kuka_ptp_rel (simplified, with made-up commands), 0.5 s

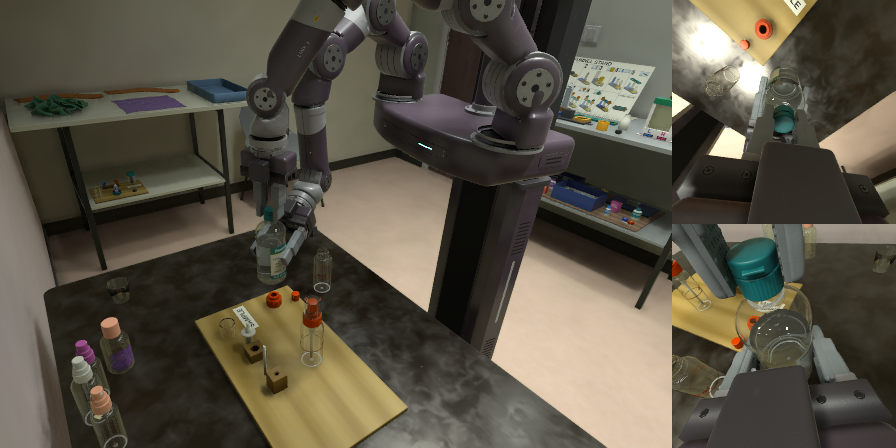R joints -17 53 56 77 -23 -71 -3, 472 23 64, 69 60 -42, 66 -75 0, 62. L joints -22 41 18 87 1 33 65, 471 23 163, 1 -1 -100, 69 -72 1, 26. Torso joints 726. Base. Camera 673 730 537, -39 -79 -48, -91 42 4

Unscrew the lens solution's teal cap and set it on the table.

R: GRIP(56.9)
L: PTP_REL {A1 -0.10, A2 -0.46, A3 0.64, A4 -0.25, A5 -0.25, A6 -0.08, A7 59.02}
L: GRIP(0.5)
